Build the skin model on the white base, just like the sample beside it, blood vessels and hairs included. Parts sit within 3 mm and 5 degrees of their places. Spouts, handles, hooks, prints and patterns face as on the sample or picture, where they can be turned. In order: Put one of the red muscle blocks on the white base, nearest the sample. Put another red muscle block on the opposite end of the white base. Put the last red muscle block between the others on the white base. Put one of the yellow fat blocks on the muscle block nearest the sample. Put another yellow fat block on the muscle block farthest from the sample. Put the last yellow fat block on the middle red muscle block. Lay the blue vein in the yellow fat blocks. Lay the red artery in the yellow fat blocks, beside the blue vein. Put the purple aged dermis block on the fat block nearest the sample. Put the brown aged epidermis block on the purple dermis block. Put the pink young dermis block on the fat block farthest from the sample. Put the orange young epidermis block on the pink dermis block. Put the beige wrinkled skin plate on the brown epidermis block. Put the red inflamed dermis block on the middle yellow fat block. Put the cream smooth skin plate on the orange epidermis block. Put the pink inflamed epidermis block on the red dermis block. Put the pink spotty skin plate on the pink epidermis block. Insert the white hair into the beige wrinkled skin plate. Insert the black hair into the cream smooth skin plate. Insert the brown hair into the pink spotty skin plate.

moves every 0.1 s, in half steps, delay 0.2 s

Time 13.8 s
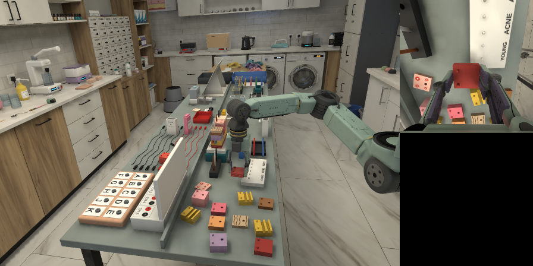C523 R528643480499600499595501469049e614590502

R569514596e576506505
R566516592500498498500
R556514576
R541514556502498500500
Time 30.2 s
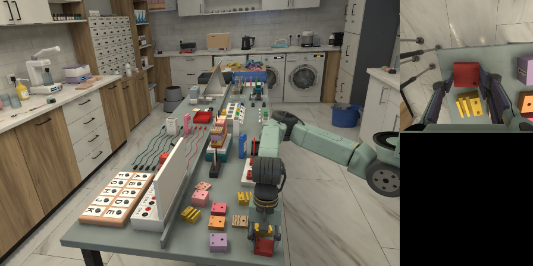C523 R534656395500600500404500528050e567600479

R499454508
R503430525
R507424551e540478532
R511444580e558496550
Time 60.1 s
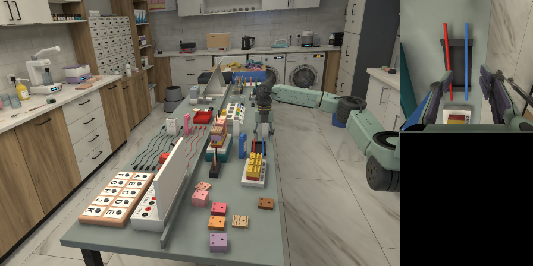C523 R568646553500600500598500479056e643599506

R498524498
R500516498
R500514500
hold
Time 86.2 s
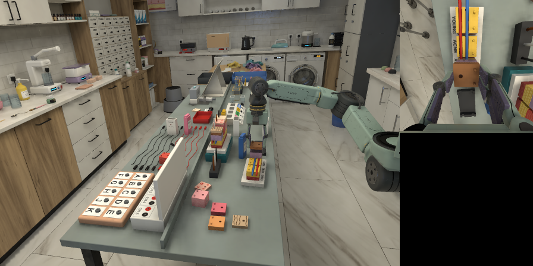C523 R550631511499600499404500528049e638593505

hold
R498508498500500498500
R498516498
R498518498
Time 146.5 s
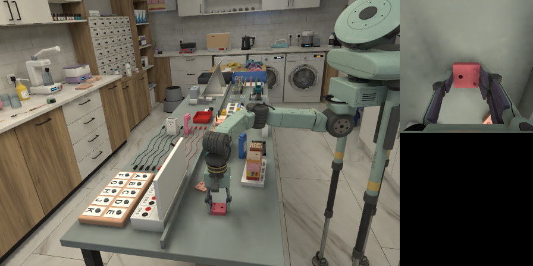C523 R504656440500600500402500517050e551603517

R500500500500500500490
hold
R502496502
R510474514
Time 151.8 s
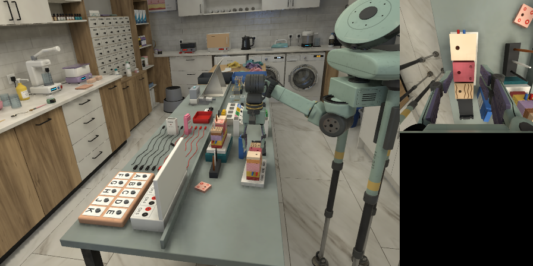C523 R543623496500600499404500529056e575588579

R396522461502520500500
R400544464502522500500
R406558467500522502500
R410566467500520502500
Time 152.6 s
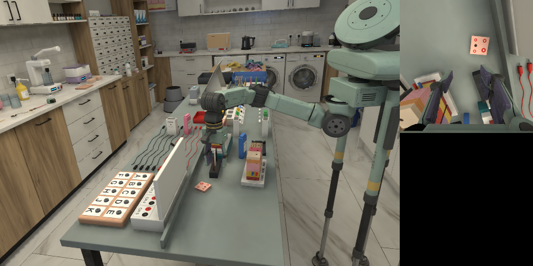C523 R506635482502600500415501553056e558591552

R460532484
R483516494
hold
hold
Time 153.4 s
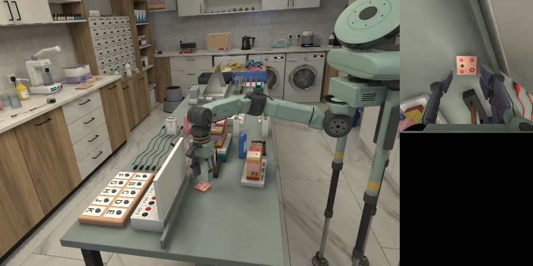C523 R492647477500600500420500560056e554597542

R500532500
R500522500
R500518500
R500512500
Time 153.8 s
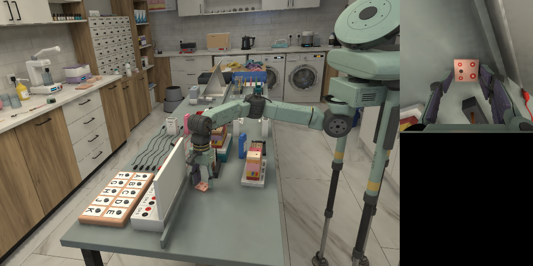C523 R492655476500600500420500560056e553601542

hold
hold
hold
R500500500500500500460
R500500500500500500460
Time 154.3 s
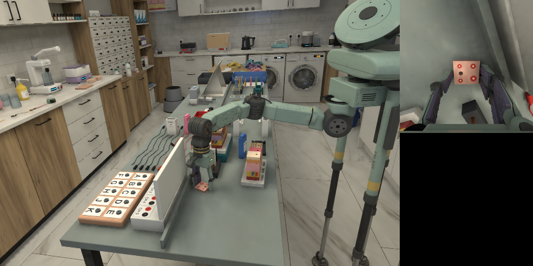C523 R492657477500600500420500560056e553602543

R500500500500500500460
R500500500500500500460
R500500500500500500490
R500500500500500500490
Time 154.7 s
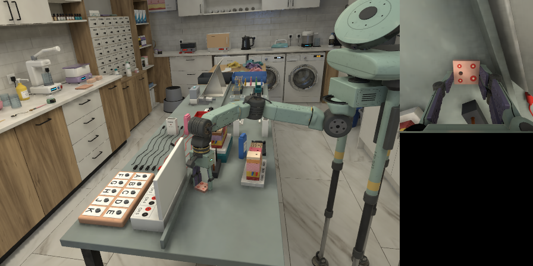C523 R492657477500600500420500560050e553602543

R500500500500500500490
hold
R508488503500498500500
R523466509
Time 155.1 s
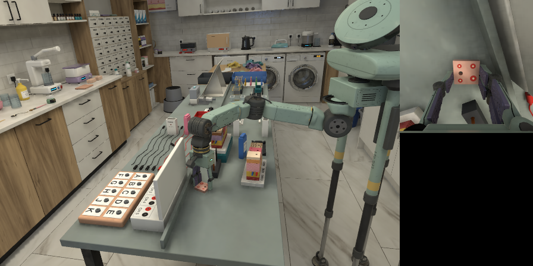C523 R492657477500600500420500560049e553602543

R540440516500494500500
R556422520500492500500
R563418523500490500500e524464544
R567416525500486498500
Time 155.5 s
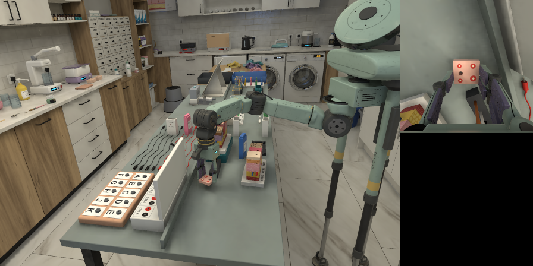C523 R498648479499600500418499558049e555598547

R574420531500484498500
R582430532500482498500
R590442535500480498500
R594454535501478496500
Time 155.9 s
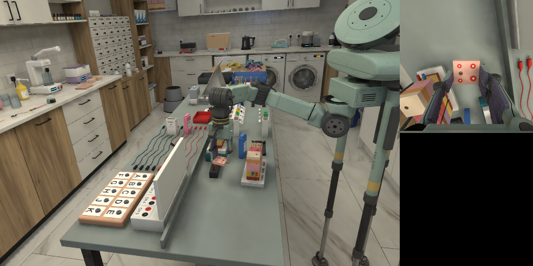C523 R513630485498600500413499549049e561590558

R598470536501478496500
R602488538501480496500
R592504535500484498500
R567516527500490498500
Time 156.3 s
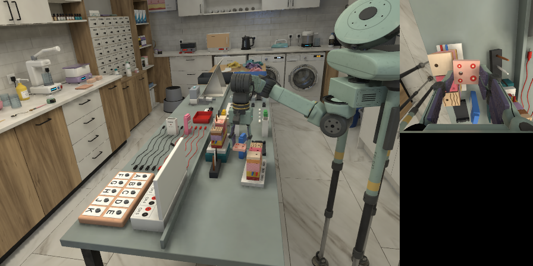C523 R534622493499600500406499535049e570585570

R542518516501494496500
R519510507
hold
hold
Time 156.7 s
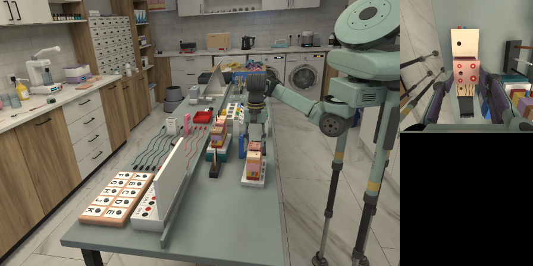C523 R546625498499600500404499528049e576587580

R500508498
R502514500
R502516500
R500514500
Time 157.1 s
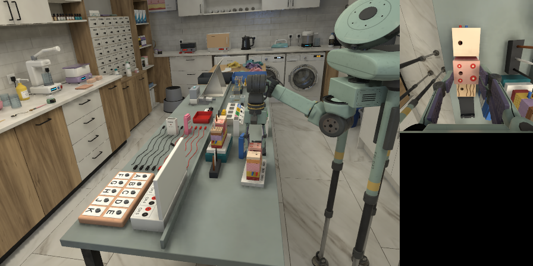C523 R547626498500600500404500528049e576587580

R498516500
R500518500
R500514500
hold
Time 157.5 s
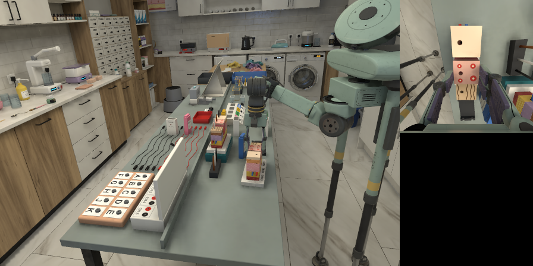C523 R547628498500600500404500528049e576589581

R498506500
R500502500
hold
hold
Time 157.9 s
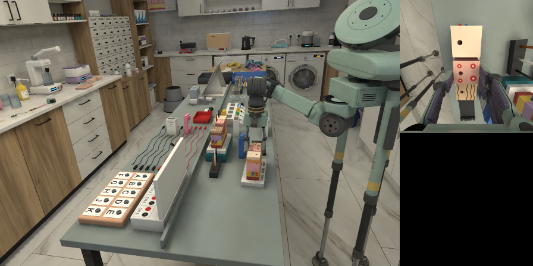C523 R547628498500600500404500528049e576589581

R500502500500500500510
R500502500500500500507
R500500500
hold
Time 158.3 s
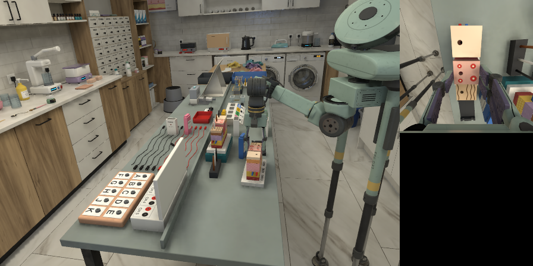C523 R547629498500600500404500528054e576589581

R498482500
R498454500
R477446505
R439466516
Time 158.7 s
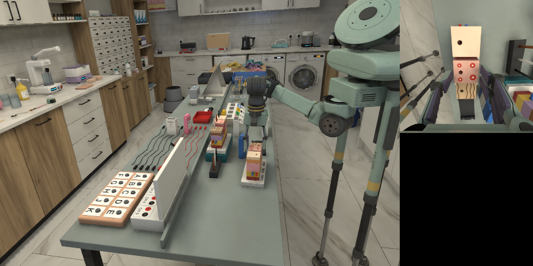C523 R547626498500600500404500528056e576588581

R408498526
R391524527
R389536527e481504479
R391540527e481500477
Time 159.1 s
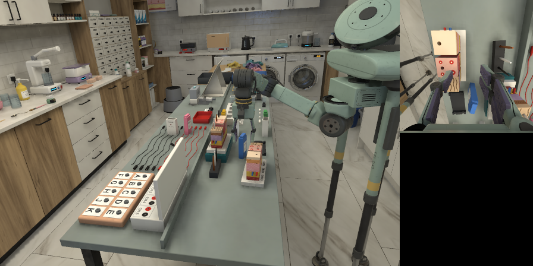C523 R532621502500600500404500528056e575586578

R401534529
R418530523
R448520513
R477508505
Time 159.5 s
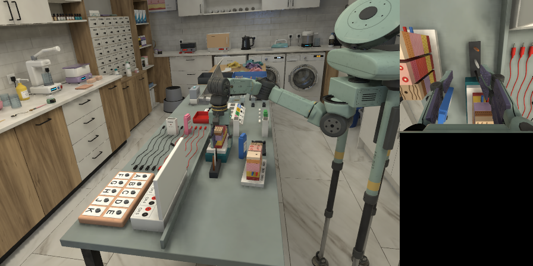C523 R510628508501600500404501528056e570589573

hold
hold
R500520500500498500466
R502540500
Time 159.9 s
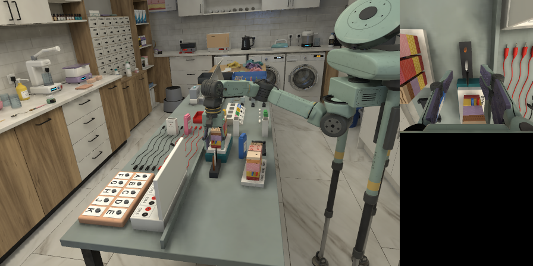C523 R506630509500600500404500528056e568590571

R502546502500500500500
R500538502
R500528500
R500522498
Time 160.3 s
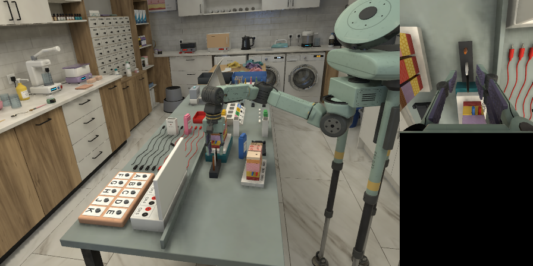C523 R506637509500600500404500528036e568593572

R500512500
hold
hold
hold
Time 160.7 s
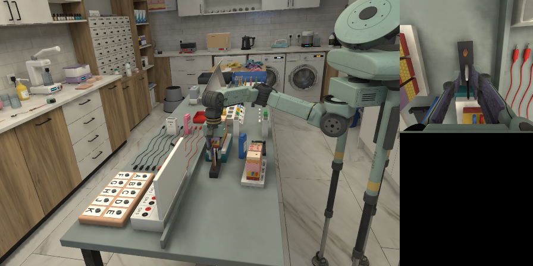C523 R506641509500600500404500528022e567595573

R500500500500500500478
hold
hold
hold
hold
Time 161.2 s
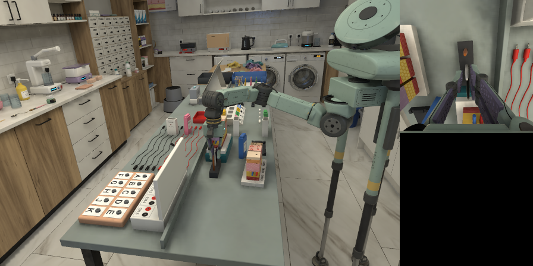C523 R506641509500600500404500528011e567595573

hold
hold
hold
R500484500
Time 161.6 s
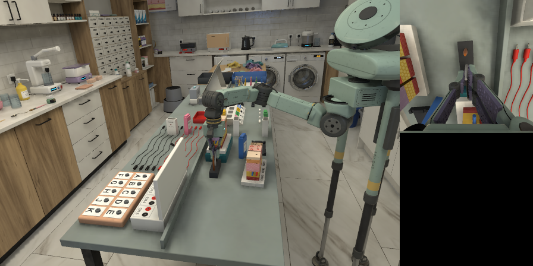C523 R506641509500600500404500528006e567595573

R502454500
R510424499
R526408500
R552414503
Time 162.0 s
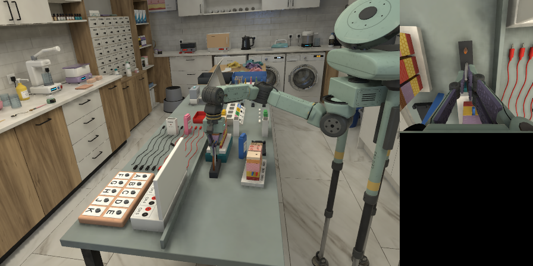C523 R506635509500600500404500528006e568593572

R586434506
R606452505
R610460505
R612466506
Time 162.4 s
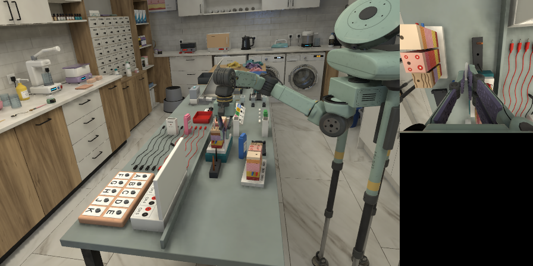C523 R520618510499600500404499528006e574584575

R617474504
R602488504
R580504503
R552510503
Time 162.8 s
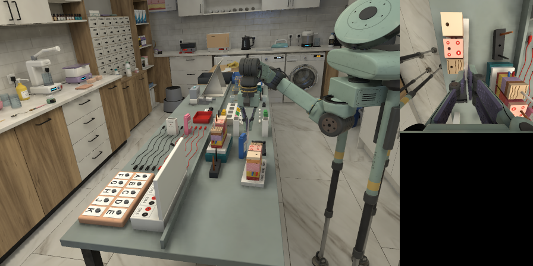C523 R544611511498600500404499528006e585580585

R524508501
hold
hold
R500500500
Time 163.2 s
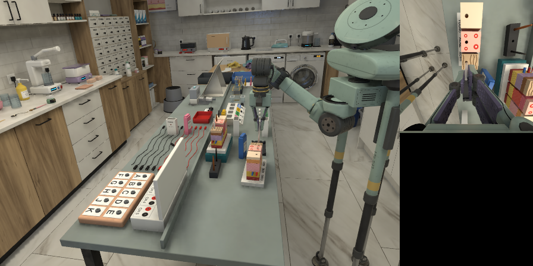C523 R554612511500600500404500528006e590580589

R500504500
R500512500
R500522500
R500528500
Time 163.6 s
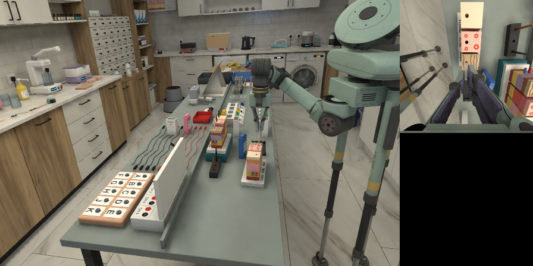C523 R553613511500600500404500528006e590580589

R500534500
R500542500
R500538500
R500526500
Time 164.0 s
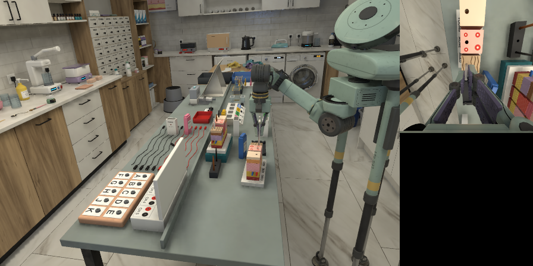C523 R553620511500600500404500528006e590582590

R500516500
R500512500
R500508500
R500502500
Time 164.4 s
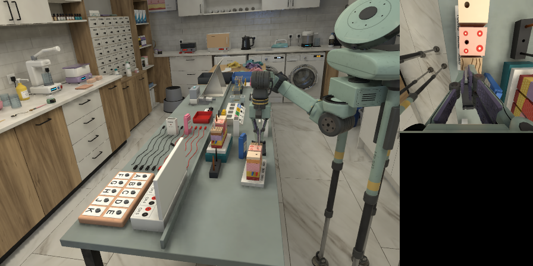C523 R553625511500600500404500528006e589585591

R500500500
hold
hold
R500500500500500500516
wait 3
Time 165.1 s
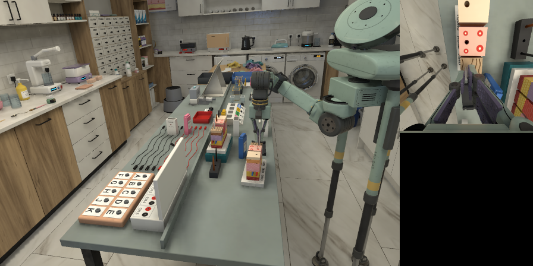C523 R553625511500600500404500528006e590586591

hold
hold
R500484500
R500456500500498500500
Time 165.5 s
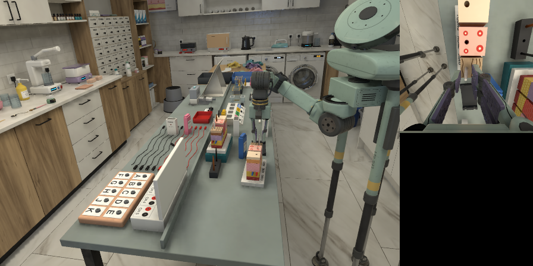C523 R553625511500600500404500528022e590586591

R496424499
R492402501500496500500
R475420503500482500500
R453474506500462500500
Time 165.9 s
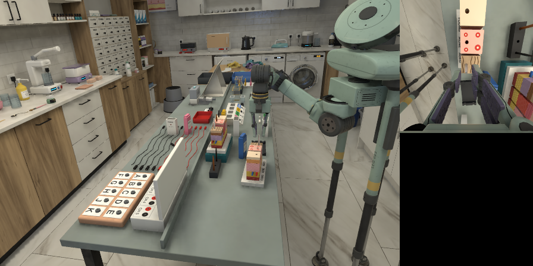C523 R553616511500600500404500527022e590582590

R438516508500448500500e469522488
R438532510502444500500e479516491
R444530508502442500500e479518491
R449530507500440500500e485510492
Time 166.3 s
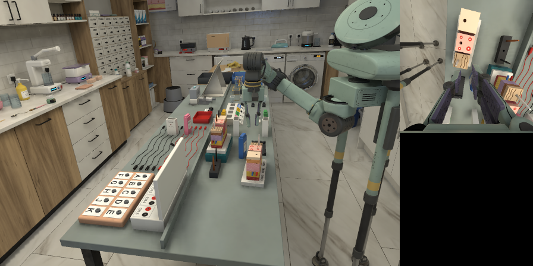C523 R544608512500600499400500503022e585581585

R449532507500440500500e485514494
R449530507500440502500e485510492
R451530507500440502500e487504490
R451528507500442502500
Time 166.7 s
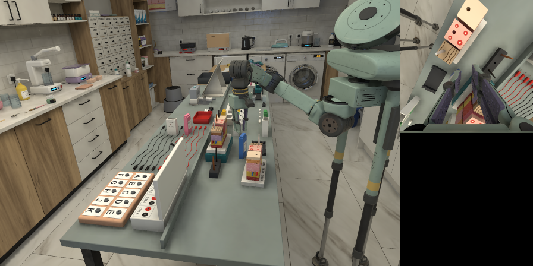C523 R533614514501600500408501460022e581584583

R449528507500440502500
R449530507500440500500e484510488
R447532507500442500500e486500484
R442532508500442502500
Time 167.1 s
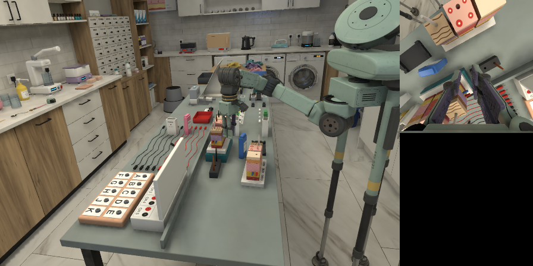C523 R522620515500600500435500424022e577588581

R445532506500450502500
R453528506502462502500
R469518504502476502500
R488508502
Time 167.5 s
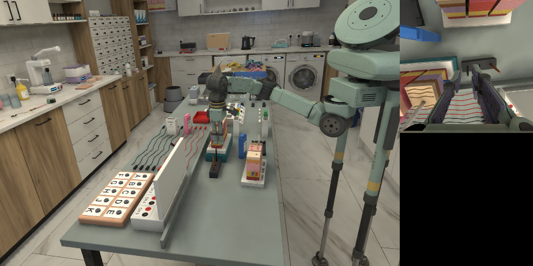C523 R510628517501600500471500404022e572591577

R496500501
hold
hold
hold
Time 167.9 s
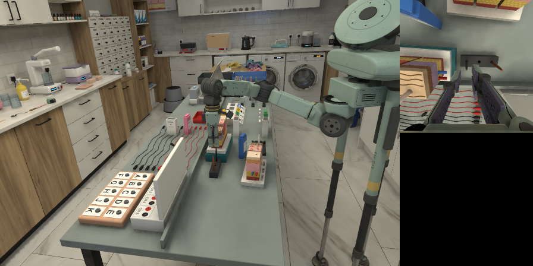C523 R505630517500600501481501402022e570593575

R500520500498500500500e505494505
R500540500e509494509
R500544500e507502509
R502536500
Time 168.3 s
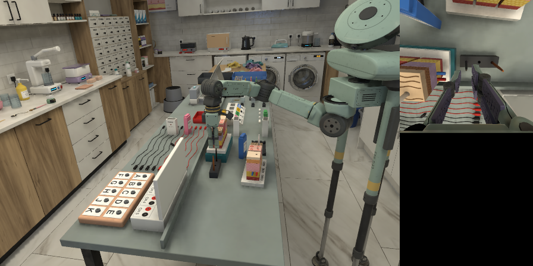C523 R505633517500600500481500402022e571592576

R502528500
R500522500
hold
R500504500
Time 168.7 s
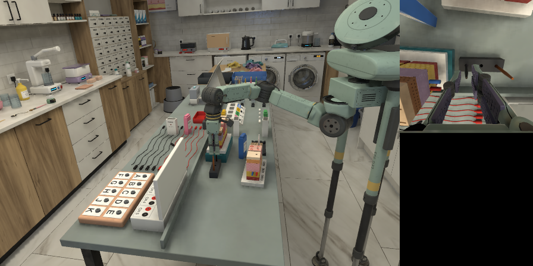C523 R506640517500600500481500402022e571594577

hold
hold
R500500500500500500478
hold
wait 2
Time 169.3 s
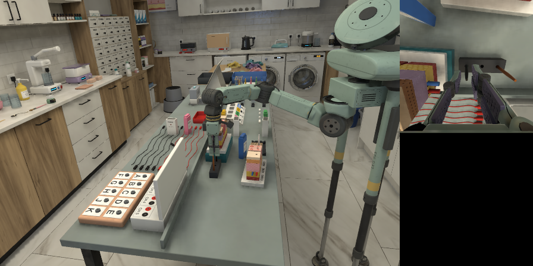C523 R506641517500600500481500402022e571594578

hold
hold
hold
hold
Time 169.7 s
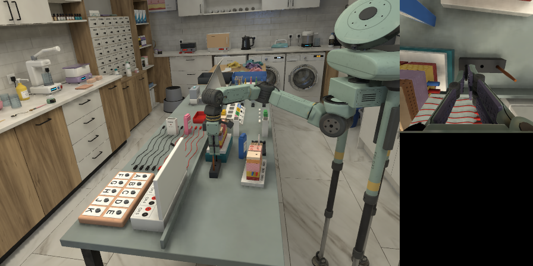C523 R506641517500600500481500402007e571594578

R500482498
R500450498
R509420491
R525404477
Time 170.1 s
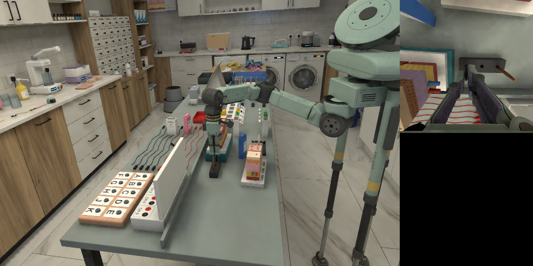C523 R506640517500600500481500402006e571594577

R546408458
R567428437
R579446424
R584448421
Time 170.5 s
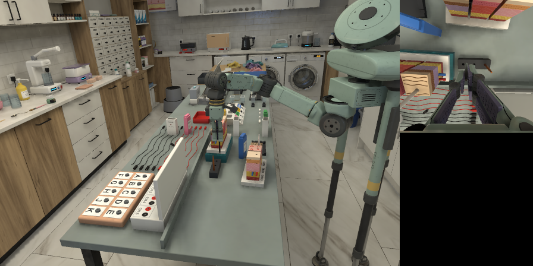C523 R511621512500600500481500402006e573584574

R586454421498500498500
R586466421
R579484426
R565502438e485498478
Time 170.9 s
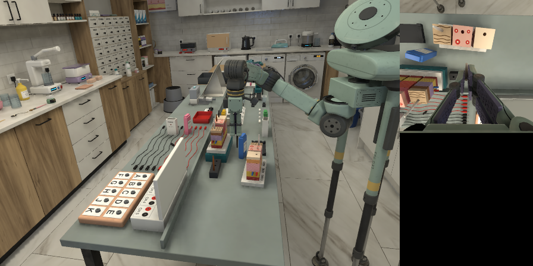C523 R529609496499600500481500402006e574576569

R542510461e478518485
R519510482
hold
R500500500
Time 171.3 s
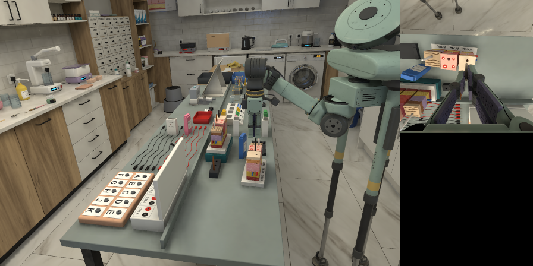C523 R543608483500600500481500402006e572575564

hold
R500504500
R500512502502500500500
R500520502
